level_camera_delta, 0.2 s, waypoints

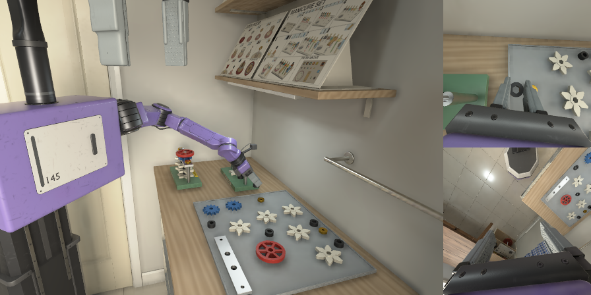R -79 -9 306, 0 100 0, 39 0 92, 94. L 161 490 1049, 64 76 6, 10 0 -99, 28. Base. Camera 572, 0 30 95, 100 -1 0

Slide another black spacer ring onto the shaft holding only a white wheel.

R500500500 L489435530500500500472 B500500500
